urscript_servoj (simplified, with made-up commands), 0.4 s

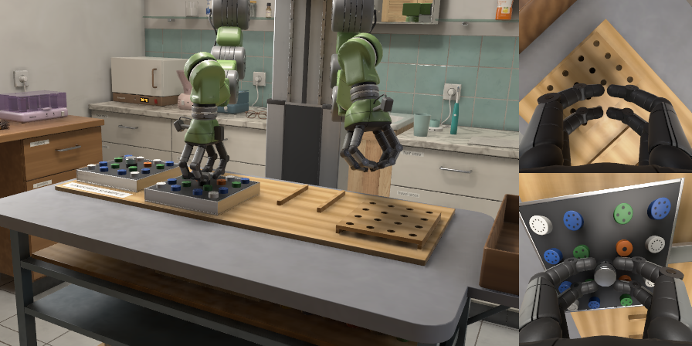R joints -24 21 36 50 128 137 -22, 559 20 57, 0 0 -100, -100 9 0, 21, tips 19 -19 130, 18 18 130, -18 18 131, -18 -18 130. L joints 22 -6 57 72 125 129 -116, 530 420 128, 27 27 -93, 72 -70 0, 2, tips 18 9 130, 18 -9 130, -18 -10 131, -18 9 131. Torso joints 703. Base. Camera 1613 719 390, -86 -45 -24, -47 88 3
right: servoj([-0.4268, 0.3702, 0.6343, 0.8712, 2.2332, 2.3944, -0.3921])
right: rq_move(213)
right: set_thumb([0.019, -0.019, 0.130])
right: set_index([0.018, 0.018, 0.130])
right: set_middle([-0.018, 0.018, 0.131])
right: set_ring([-0.018, -0.018, 0.130])
left: servoj([0.3838, -0.1023, 0.9938, 1.2628, 2.1827, 2.2446, -2.0213])
left: rq_move(250)
left: set_thumb([0.018, 0.009, 0.130])
left: set_index([0.018, -0.009, 0.130])
left: set_middle([-0.018, -0.010, 0.131])
left: set_ring([-0.018, 0.009, 0.131])
set_torso([0.703])
set_base([0.000, 0.000, 0.0000])

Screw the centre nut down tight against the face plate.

right: servoj([-0.4254, 0.3237, 0.7569, 0.7634, 2.2834, 2.3256, -1.1847])
right: set_thumb([0.019, -0.019, 0.131])
right: set_index([0.018, 0.019, 0.130])
set_base([0.000, 0.000, 0.0001])
